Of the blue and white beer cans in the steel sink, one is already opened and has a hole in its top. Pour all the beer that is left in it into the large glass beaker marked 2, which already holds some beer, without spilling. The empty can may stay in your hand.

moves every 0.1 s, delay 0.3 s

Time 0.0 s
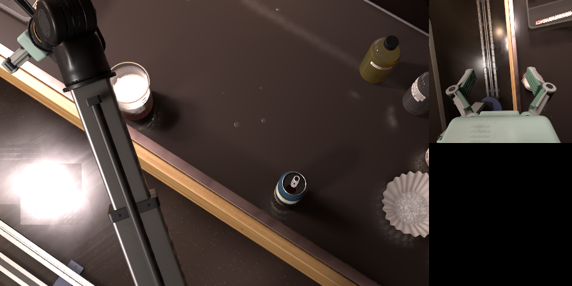C573 R420746370449584518557518580096e457708338

hold
R507505498
R518512495502499501500
R533519491503498503500
R546525487504498504500
R554527483504498505500
R559527481504498505500
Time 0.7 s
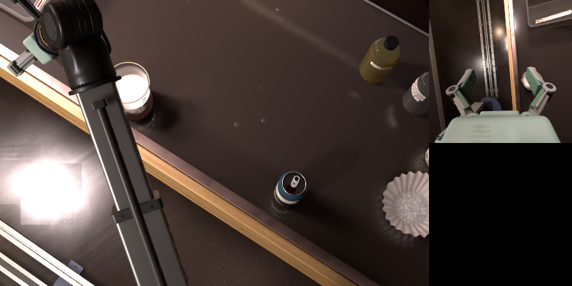C573 R423748369448584518557517581096e459709337

R560525480504497505500
R560524480505497504500
R560523479505497504500
R561522478505498504500
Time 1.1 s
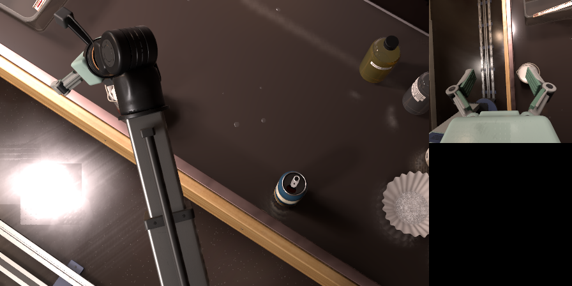C573 R442757364443579521553517583096e477719330

R561522478504498504500
R561521478504498504500
R560521478504497504500
R560522478504497505500
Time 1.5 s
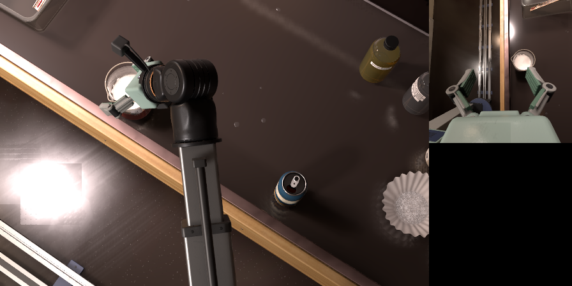C573 R463765357438575523550515585096e498729322

R560522477505497505500
R560522477505498504500
R560523477505498504500
R559524477504498504500
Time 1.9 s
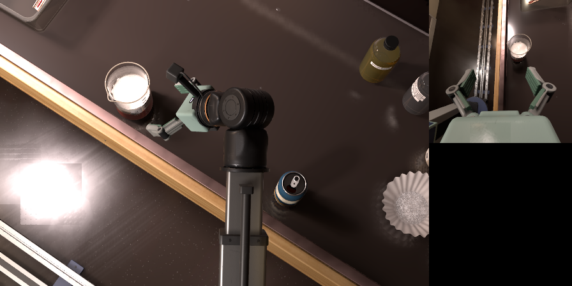C573 R484772350433570525546513588096e519738313

R559525478504497504500
R559526478504497504500
R558528478504497504500
R557529478504497504500
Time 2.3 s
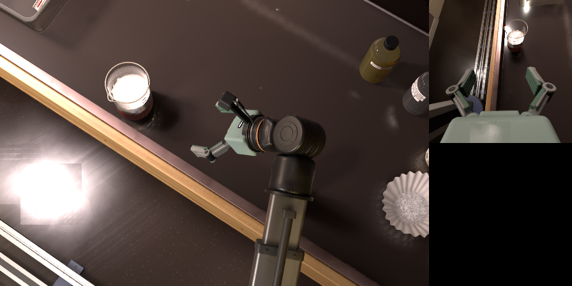C573 R504780343429565527543511589096e538748304

R556531478504498504500
R556532479505498504500
R555535479505498504500
R553537479504497504500
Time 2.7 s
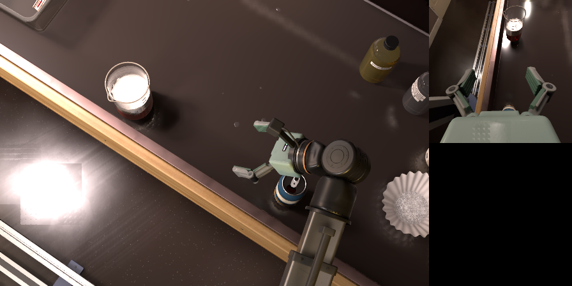C573 R525790335424559527539508591096e557758298

R552539480504497504500
R550542481504497504500
R547545483504497504500
R545548484504497504500
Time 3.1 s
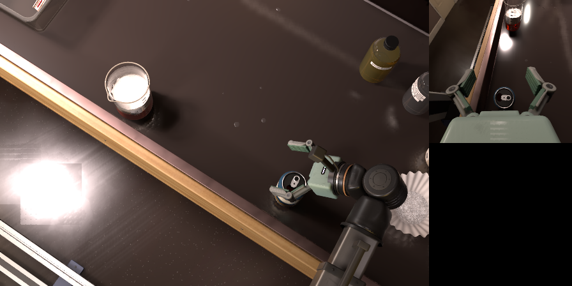C573 R543802329420553528537505593096e575771291

R540548486504498504500
R534546488504498504500
R526540490503498503500
R519533493502498502500
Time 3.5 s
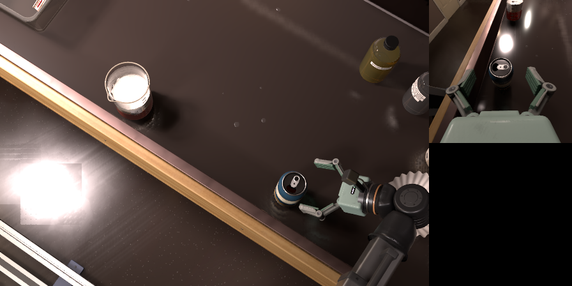C573 R560817323416547528533503594096e591786287

R512523496
hold
hold
hold
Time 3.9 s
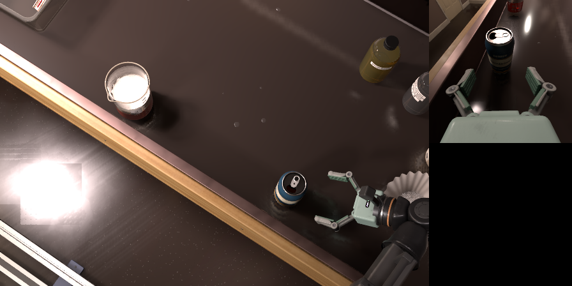C573 R569830320414542528531500595096e601801285

hold
R492504503
R484509506
R474513509
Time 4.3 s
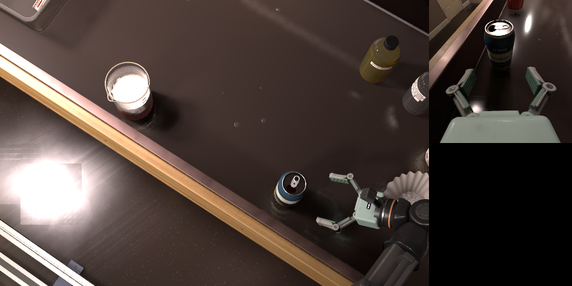C573 R570832320414542528531500595096e603804285

R469515510
R467516511
R467517511
R471515510
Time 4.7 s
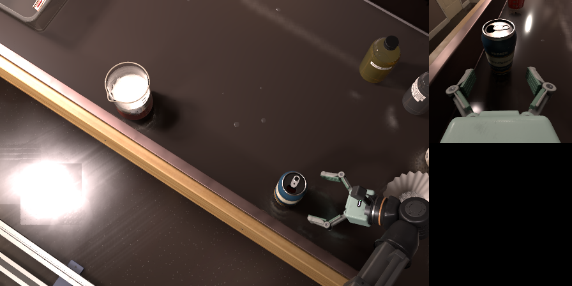C573 R564835322414542528531500595096e599806286

R475512509
R482509506
R488507505
R494504502
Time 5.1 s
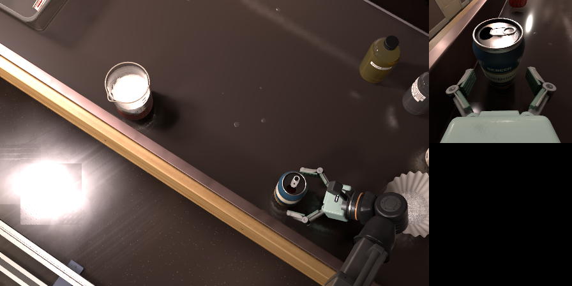C573 R553841325414542528531500595096e589810289

R497501501
hold
R500500500500500500466
R500500500
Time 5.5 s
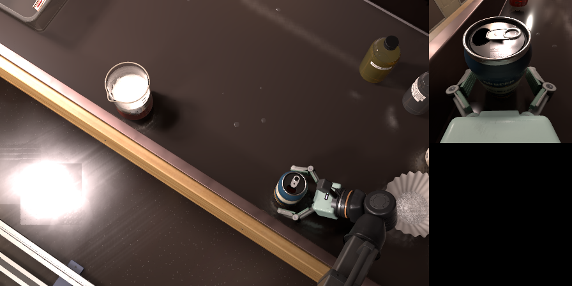C573 R549843327414542528531500595096e585812290

hold
hold
hold
hold
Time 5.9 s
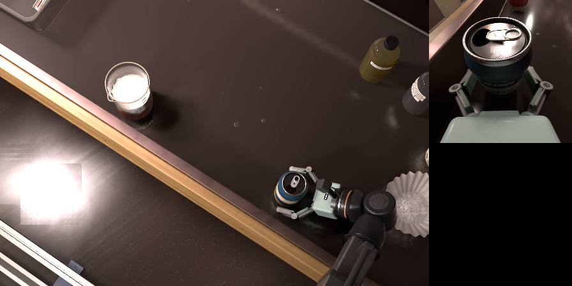C573 R549843327414542528531500595082e585812290

hold
hold
R497493507
R493485514
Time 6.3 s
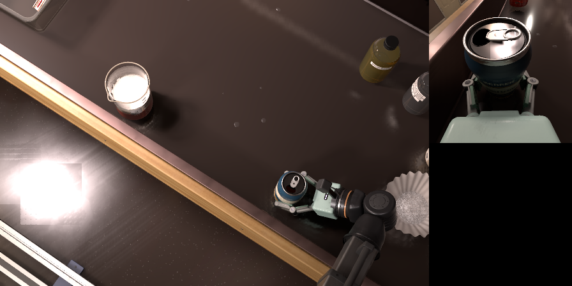C573 R549843327414542528531500595064e585812290

R485478525
R477475534
R469476543
R463477549
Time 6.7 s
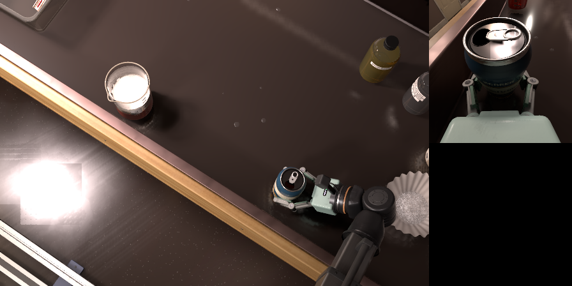C573 R547840329414543528531500595064e584811292

R458480552
R456483552
R455486552
R455488552
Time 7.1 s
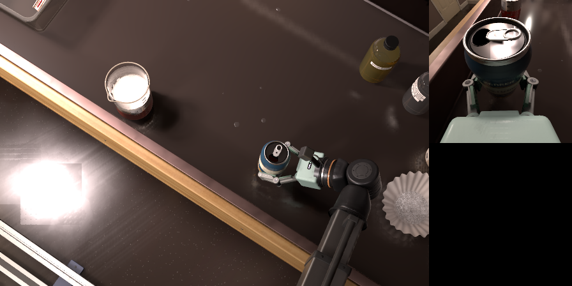C573 R536832344414543528531500595064e576804304

R454489553
R453490553
R453491552501500500500
R453492552502500500500
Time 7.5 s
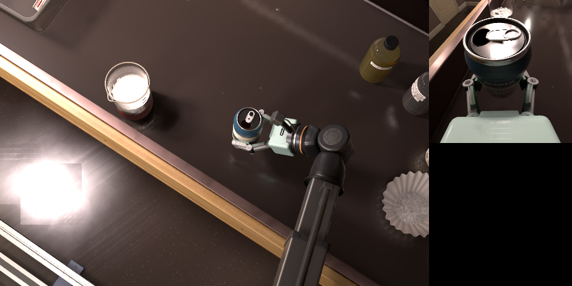C573 R520827361414543527531501595064e563800320

R453494552504500499500
R453494552506501498500
R452495552508501496500
R452495551510501496500
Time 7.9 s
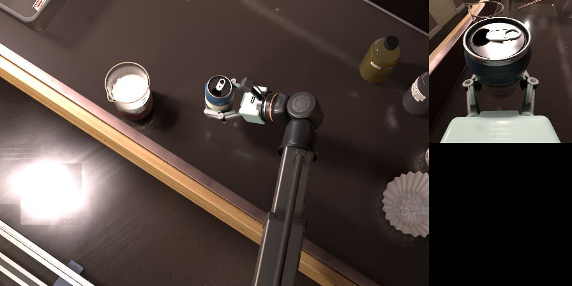C573 R504824379414543528530499595064e550797337

R452496552511500495500
R453496551512500495500
R456497548512500495500
R461497542511500495500
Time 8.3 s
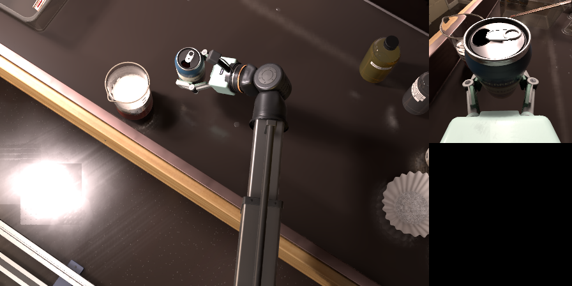C573 R487823396416543532531489595064e534796352

R469498534509500496500
R476499526507501497500
R486500515505501498500
R493500507
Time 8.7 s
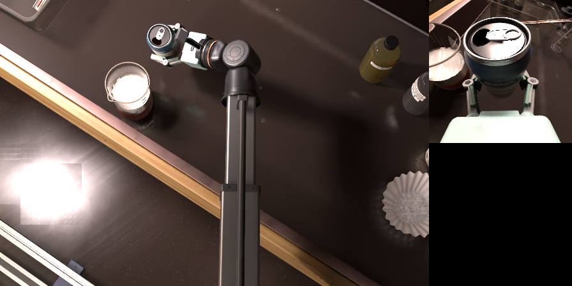C573 R472822412418543538529475592064e520795365

hold
hold
hold
R499497497505500498500
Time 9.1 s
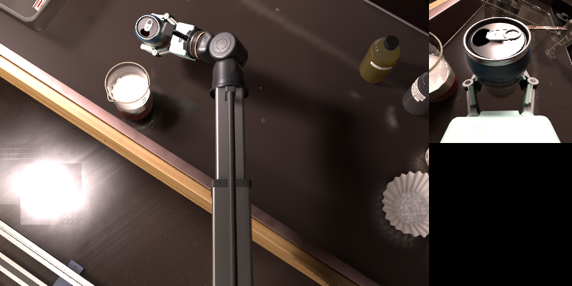C573 R467822417419543541529469591064e513795369

R498494494510500495500
R496490490516500493500
R494488488519500491500
R493487486521500490500
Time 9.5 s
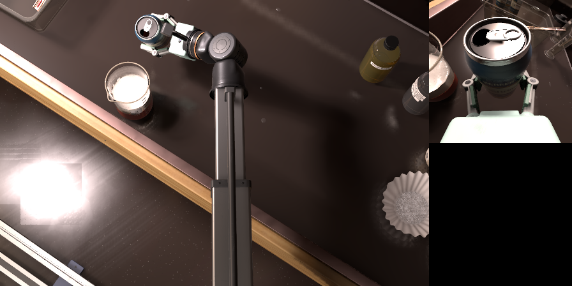C573 R466821417420543542529466590064e513795369

R493486486522500490500
R494486488522500490500
R496488492522500490500
R497492495522500490500
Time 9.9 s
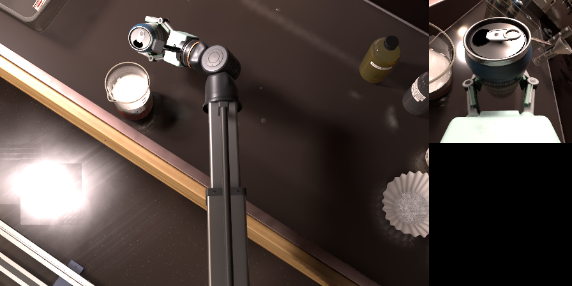C573 R465817413424540551524444580064e510793360

R498495496522500490500
R499495497522500490500
R499493497522500490500
R499492496520500490500
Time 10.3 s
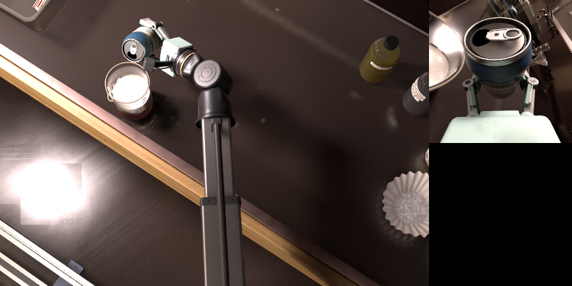C573 R463814410428534561517423562064e506792351

R499492496518500491500
R499492496516500492500
R498493497514500494500
R498494497513500494500
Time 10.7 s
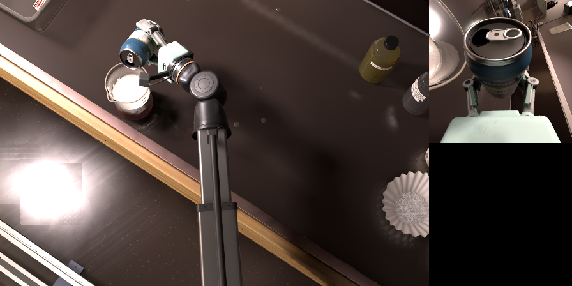C573 R463811409431525568507409540064e504794346

R498495497511500495500
R499495496511500495500
R498495496511500495500
R498495496511500495500
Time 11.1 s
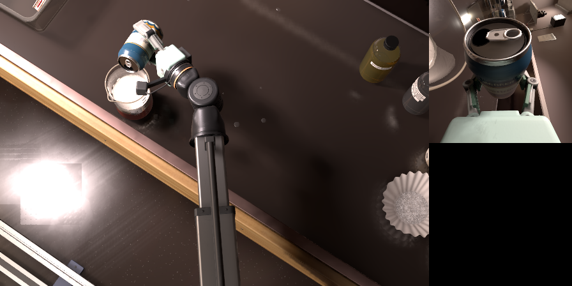C573 R462809408433518572500403524064e503796342

R498496497510500495500
R499496496510500495500
R499496496510500495500
R498496496511500496500
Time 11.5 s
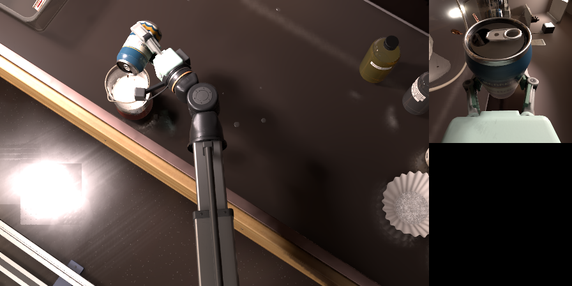C573 R462807406434512574494401511064e502797340

R498496496511500496500
R498496496511500495500
R498495496511500495500
R498494496511500495500
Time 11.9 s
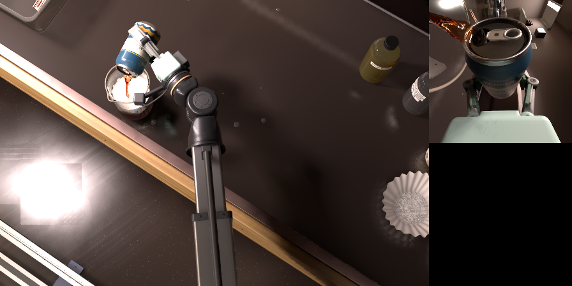C573 R461806405434507575489401499064e501799338

R498494496510500495500
R498494495511500495500
R498494494511500495500
R497493494512500495500
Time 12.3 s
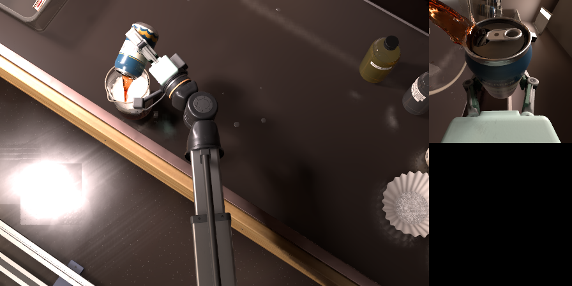C573 R461805404435500576483402486064e501801336

R497492493513500494500
R496490492515500493500
R496489491516500493500
R495488491516500493500
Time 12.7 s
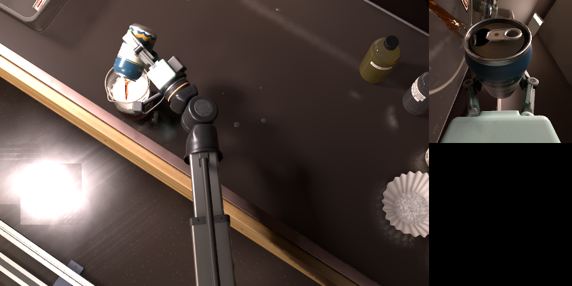C573 R460802402434494575478406473064e500802335

R496488491515500493500
R496489492512500494500
R497492494509500496500
R498495497
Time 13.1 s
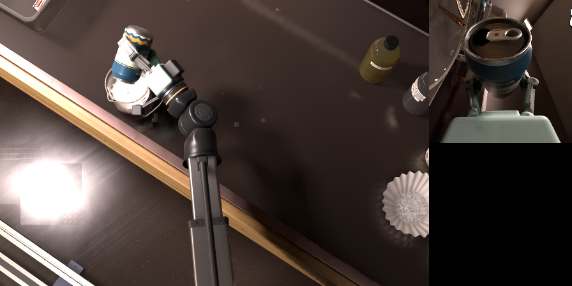C573 R458799399434485573470415456064e499803333

hold
R500499500501500500500
hold
R500500500
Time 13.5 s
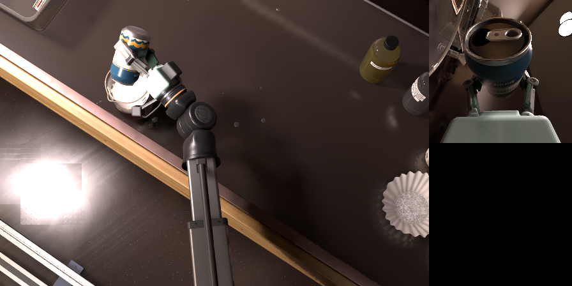C573 R458796397433481572467421448064e499803332

hold
hold
R500501500499500500500
R501504503496500502500
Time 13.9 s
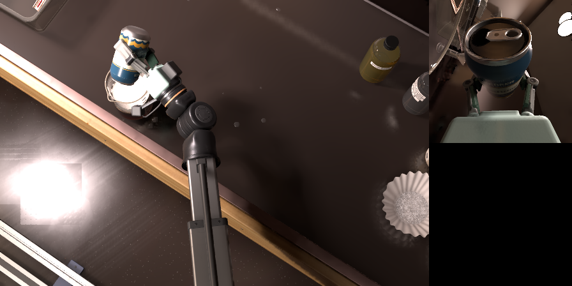C573 R458796397433481572467422448064e499803332

R503507506491500504500
R504511509486500506500
R506512511481500508500
R506512512479500510500
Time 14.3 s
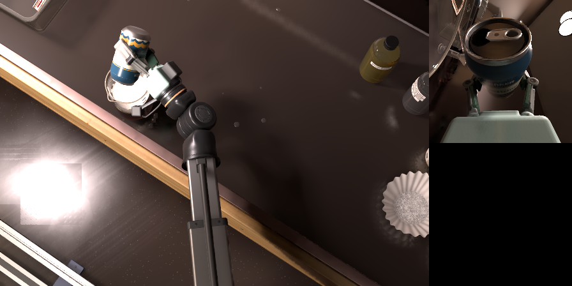C573 R458796397433482572468420450064e499803332

R506510512478500510500
R505509511478500510500
R505507510478500510500
R505506509478500510500
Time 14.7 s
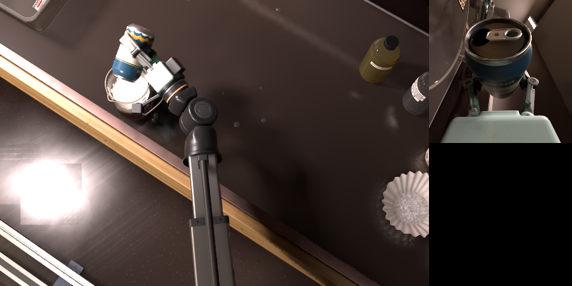C573 R459800401434492575476408468064e500802334

R504506509478500510500
R504507508478501510500
R504508508478501510500
R503508507478500510500
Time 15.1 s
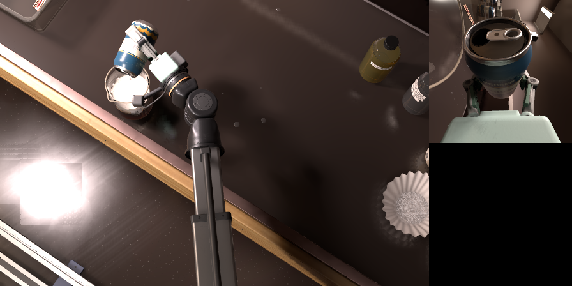C573 R461803405434504575486401493064e501798337

R503509507478500510500
R503510506478500510500
R503510505478500510500
R502510505478500510500
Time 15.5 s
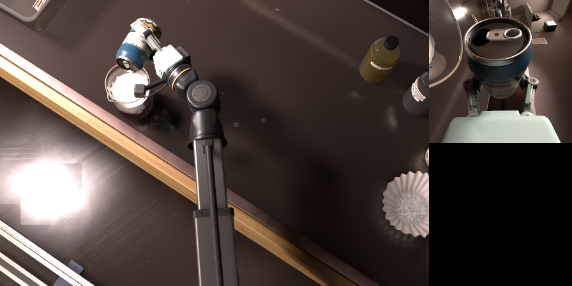C573 R462806407433516573497402519064e502794340

R502510504478500510500
R502508503478500510500
R502506503478500510500
R502504503478500510500
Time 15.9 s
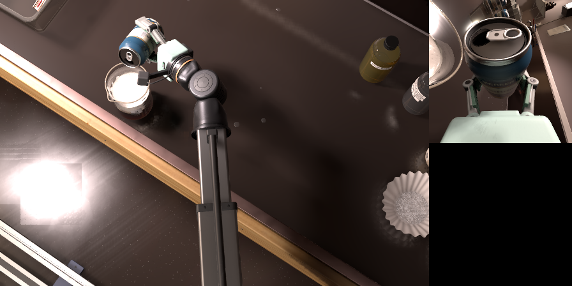C573 R463809409431527567508411544064e504792345

R502506504478500510500
R503509507479500510500
R504512511479500510500
R506513514478500510500
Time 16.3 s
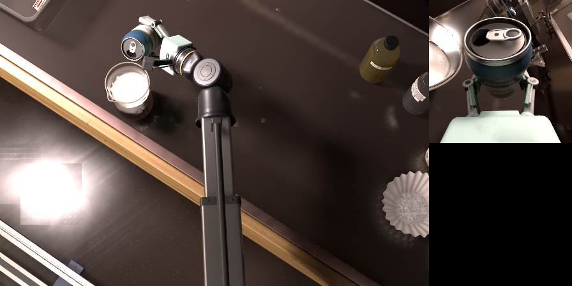C573 R463811410427535559517427566064e506790351

R507514515478500510500
R507513514478500510500
R506512512478500510500
R504511510478500510500
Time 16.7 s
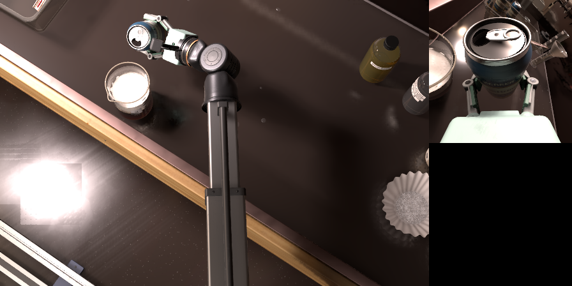C573 R465815414423541549525448582064e509790360

R503510507479500510500
R502508504482500509500
R502505502485500507500
R501503501490500504500
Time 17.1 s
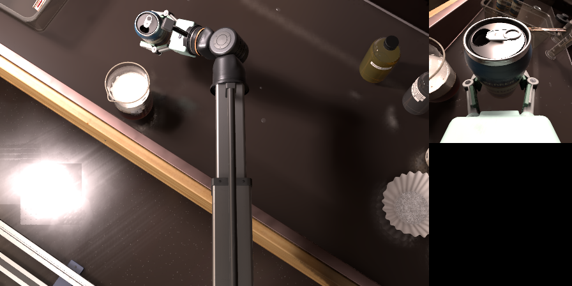C573 R467819418418543538529475592064e513792370

R500501501495500502500
hold
hold
hold
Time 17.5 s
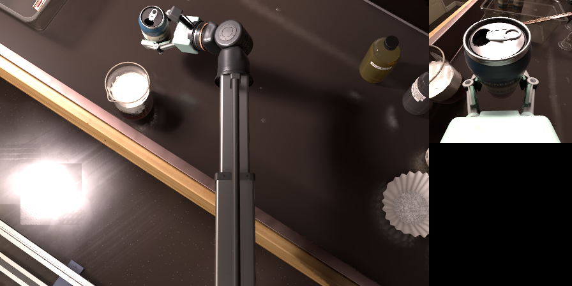C573 R467821419415543531531493595064e516794376

hold
hold
hold
hold
